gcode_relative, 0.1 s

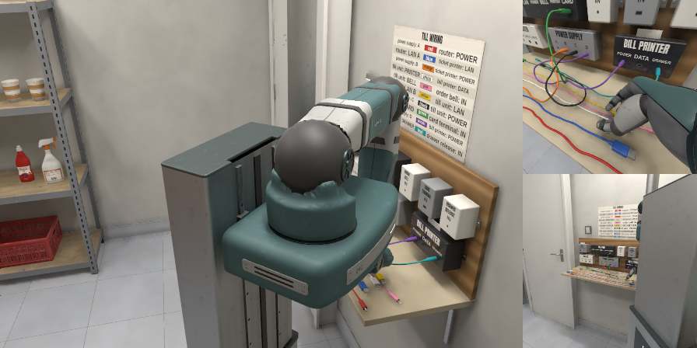R -6 449 920, -50 36 -79, 58 81 0, 13, tips 15 27 125, 15 66 125, 6 44 74. Base. Camera 341 -522 1664, -53 74 -41, 82 57 -3

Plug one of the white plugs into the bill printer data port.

G91 G1 X-2.6 Y0.9 Z-5.1
